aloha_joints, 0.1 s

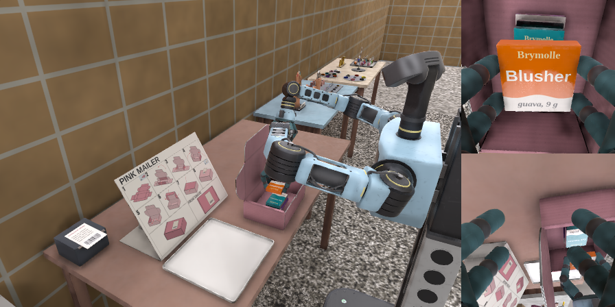R joints 84 52 -68 85 104 -94 -136, 527 -220 183, 0 40 -92, -99 13 6, 53, tips 19 -35 131, 19 35 131, -19 34 131, -19 -35 131. L joints 105 20 -104 96 -76 81 75, 447 29 107, -1 2 -100, 100 5 -1, 57, tips 19 37 131, 19 -36 131, -19 -37 131, -19 36 131. Torso joints 601. Base. Camera 90 1034 789, 43 -78 -46, -88 -48 -2
[1.841, 0.353, -1.817, 1.669, -1.330, 1.418, 1.310, 0.51, 0.019, 0.037, 0.131, 0.019, -0.036, 0.131, -0.019, -0.037, 0.131, -0.019, 0.036, 0.131, 1.469, 0.902, -1.185, 1.479, 1.823, -1.636, -2.382, 0.48, 0.019, -0.035, 0.131, 0.019, 0.035, 0.131, -0.019, 0.034, 0.131, -0.019, -0.035, 0.131, 0.601, 0.000, 0.000, 0.000]

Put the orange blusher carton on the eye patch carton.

[1.760, 0.303, -1.862, 1.644, -1.408, 1.331, 1.296, 0.37, 0.019, 0.028, 0.130, 0.019, -0.023, 0.129, -0.019, -0.024, 0.129, -0.019, 0.023, 0.129, 1.469, 0.902, -1.185, 1.479, 1.824, -1.636, -2.382, 0.48, 0.019, -0.035, 0.131, 0.019, 0.035, 0.131, -0.019, 0.035, 0.131, -0.019, -0.034, 0.131, 0.601, 0.000, 0.000, 0.000]
